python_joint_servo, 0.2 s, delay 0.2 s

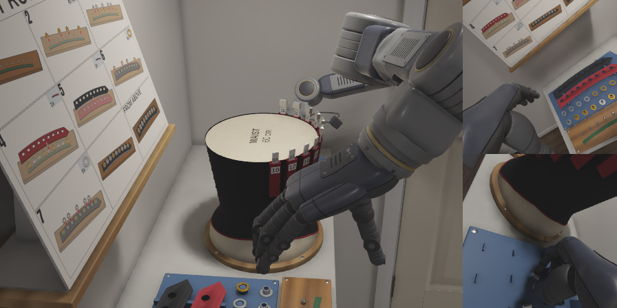R joints 68 57 -91 62 98 -55 -84, 522 -356 18, 15 -7 -99, 47 88 1, 5, tips 15 33 124, 16 61 125, 6 44 74, -10 40 66, -21 39 59. L joints -14 101 72 106 -68 -104 -86, 430 392 363, 0 0 -100, -100 0 0, 96, tips 15 12 123, 21 -106 124, 4 -106 125, -13 -107 122, -28 -104 102. Torso joints 622. Base. Camera 445 861 728, 14 -87 -46, -99 -14 -5
right.servo_j([1.195, 1.003, -1.581, 1.080, 1.713, -0.953, -1.468])
right.gripper.move(0.005)
right.move_thumb(0.015, 0.033, 0.124)
right.move_index(0.016, 0.061, 0.125)
right.move_middle(0.006, 0.044, 0.074)
right.move_ring(-0.010, 0.040, 0.066)
right.move_little(-0.021, 0.039, 0.059)
left.servo_j([-0.249, 1.762, 1.259, 1.857, -1.183, -1.820, -1.505])
left.gripper.move(0.096)
left.move_thumb(0.015, 0.012, 0.123)
left.move_index(0.021, -0.106, 0.124)
left.move_middle(0.004, -0.106, 0.125)
left.move_ring(-0.013, -0.107, 0.122)
left.move_little(-0.028, -0.104, 0.102)
torso.move(0.622)
base.move(0.000, 0.000, 0.000)

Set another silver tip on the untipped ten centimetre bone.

right.gripper.move(0.000)
right.move_thumb(0.015, 0.038, 0.124)
right.move_index(0.016, 0.055, 0.125)
right.move_ring(-0.010, 0.041, 0.065)
